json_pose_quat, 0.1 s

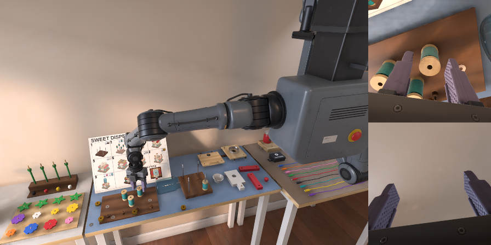R 513 -245 472, 95 6 30, 10 87 -49, 94. L 314 669 60, 1 0 -100, -46 -89 0, 47. Base. Camera -555 608 845, 88 -19 -44, -22 -98 -2
{"right": {"position": [0.513, -0.245, 0.472], "rotation": [0.785, -0.176, 0.563, -0.189], "gripper": 0.094}, "left": {"position": [0.314, 0.669, 0.060], "rotation": [0.000, -0.971, 0.239, -0.003], "gripper": 0.047}, "base": [0.000, 0.000, 0.000]}

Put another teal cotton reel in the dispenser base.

{"left": {"position": [0.314, 0.669, 0.051], "rotation": [0.001, -0.971, 0.239, -0.003], "gripper": 0.048}}
